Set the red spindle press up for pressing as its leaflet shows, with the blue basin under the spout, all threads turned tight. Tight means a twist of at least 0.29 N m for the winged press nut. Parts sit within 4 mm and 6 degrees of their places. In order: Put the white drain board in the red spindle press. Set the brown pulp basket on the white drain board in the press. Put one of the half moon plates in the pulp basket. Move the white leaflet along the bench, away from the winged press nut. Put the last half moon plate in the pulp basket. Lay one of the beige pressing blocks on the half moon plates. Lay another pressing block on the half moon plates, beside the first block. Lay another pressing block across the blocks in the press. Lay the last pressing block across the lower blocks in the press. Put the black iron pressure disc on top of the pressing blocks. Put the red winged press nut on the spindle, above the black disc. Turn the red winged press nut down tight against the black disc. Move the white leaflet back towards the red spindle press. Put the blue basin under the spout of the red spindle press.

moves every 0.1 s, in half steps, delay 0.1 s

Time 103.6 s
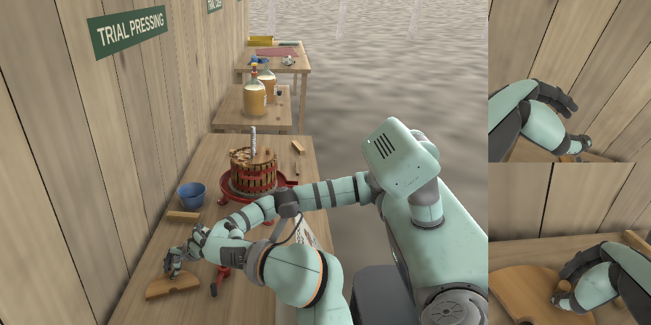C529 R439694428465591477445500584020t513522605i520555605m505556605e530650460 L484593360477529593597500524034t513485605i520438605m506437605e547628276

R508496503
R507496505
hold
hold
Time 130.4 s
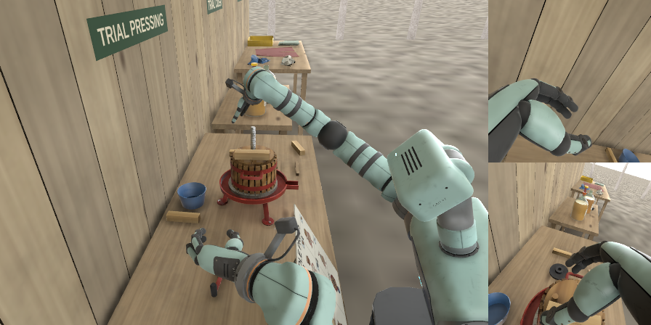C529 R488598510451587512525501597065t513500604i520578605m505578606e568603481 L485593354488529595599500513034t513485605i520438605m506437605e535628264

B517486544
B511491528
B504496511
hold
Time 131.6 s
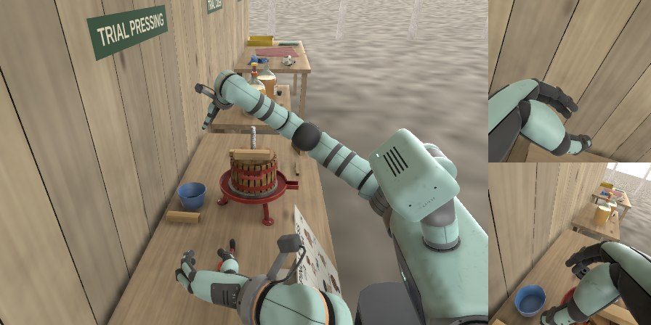C529 R468597498450586507514500599065t513500604i520578605m505578606e547603479 L483593343477529593597500524034t513485605i520438605m506437605e544628259

R500512500
R496530500
R492550501
R488570501
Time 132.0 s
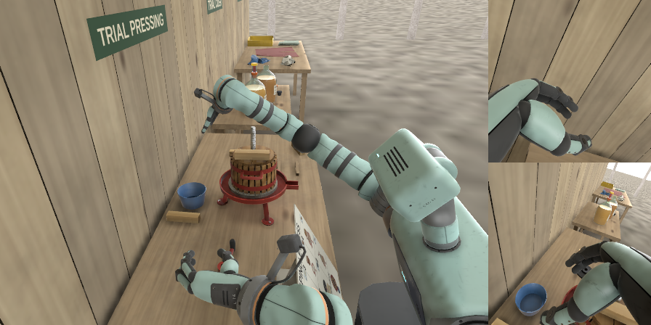C529 R467602498450586507514500599065t513500604i520578605m505578606e547605481 L483593343477529593597500524034t513485605i520438605m506437605e544628259

R484584502
R482590502
R482592502
R482592502
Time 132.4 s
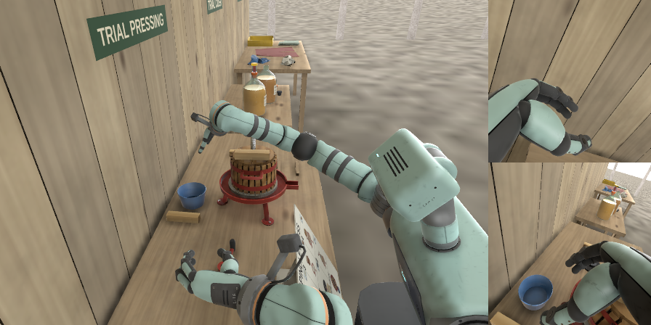C529 R462622499450586507514500599065t513500604i520578605m505578606e548614485 L483593343477529593597500524034t513485605i520438605m506437605e544628259

R482592502500500500500
R480592502
R480592502
R482592500500500500500
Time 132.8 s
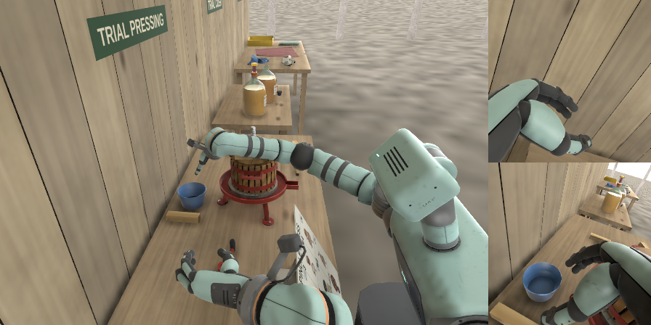C529 R457643499450587507514500599065t513500604i520578605m505578606e547624487 L483593343477529593597500524034t513485605i520438605m506437605e544628259

R482592502e487536487
R482592502
R482588502
R480588500
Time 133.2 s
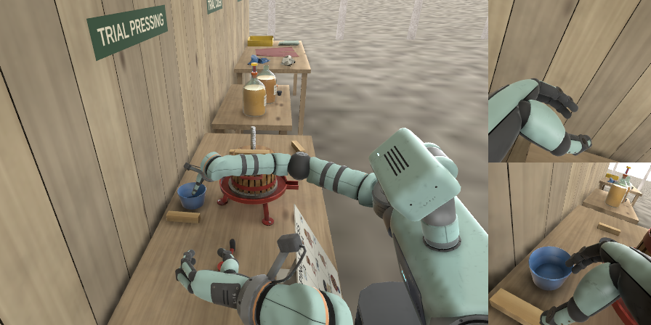C529 R452664500451587507514500599065t513500604i520578605m505578606e545633485 L483593343477529593597500524034t513485605i520438605m506437605e545628259

R480580502
R482568502
R488546501
R494526501
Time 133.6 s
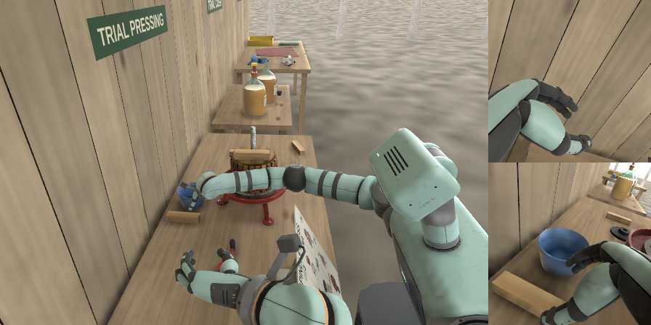C529 R447682500451587507514500599065t513500604i520578605m505578606e542641480 L483593343477529593597500524034t513485605i520438605m506437605e545628259

R500510500
hold
hold
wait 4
R504494502
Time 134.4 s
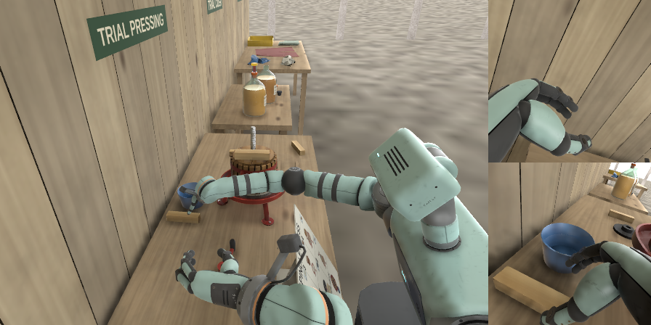C529 R447684500450587507514500599065t513500604i520578605m505578606e541643478 L483593343477529593597500524034t513485605i520438605m506437605e545628259

hold
R504496500
hold
R502498498t500503500i500497500m500498500
R500508498t500505500i500495500m500495500
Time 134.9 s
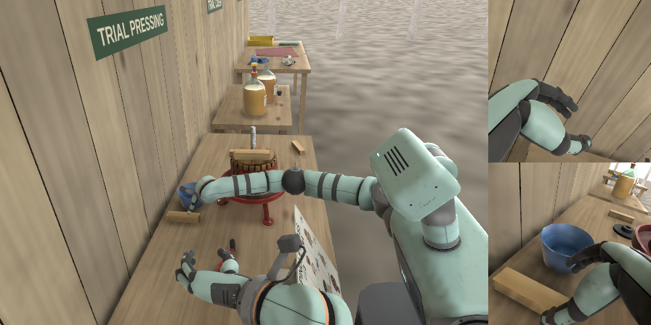C529 R447684501450587507514500599065t513500604i520578605m505578606e541643478 L483593343477529593597500524034t513485605i520438605m506437605e545628259

R496520500t500505500i500495500
R492532501502502500500t500505500i500495500m500495500
R488538499t500505500i500495500m500495500
R490534499t500505500i500495500m500495500
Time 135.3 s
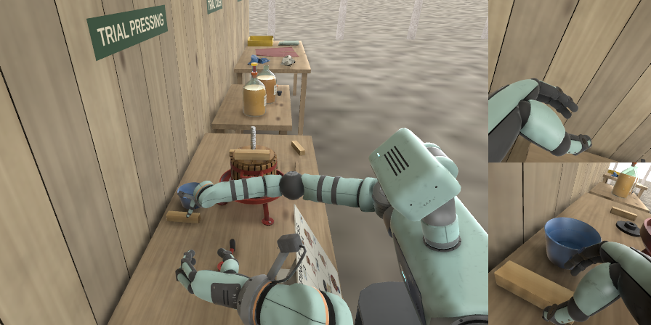C529 R444690501451587508515500599054t513506604i520572605m505573606e538645474 L483593343477529593597500524034t513485605i520438605m506437605e545628259

R494526501t500505500i500495500m500495500
R498518500t500504500i500495500m500495500
R500512498t500504500i500495500m500494500
R504504498t500504500i500495500m500494500
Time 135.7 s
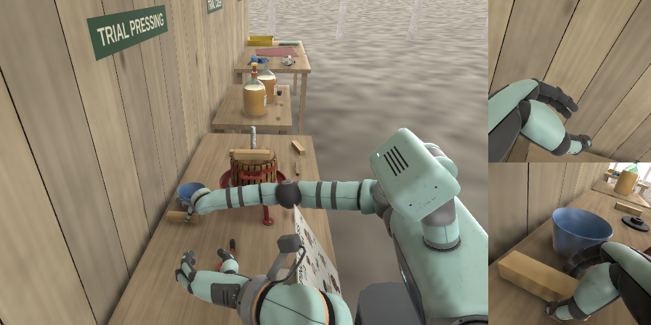C529 R442696501451587508515500599043t513511604i520566605m505567606e534647465 L483593343477529593597500524034t513485605i520438605m506437605e545628259

Rt500504500i500495500m500494500
Rt500504500i500495500m500494500
Rt500504500i500495500m500494500
R508496499t500504500i500495500m500494499
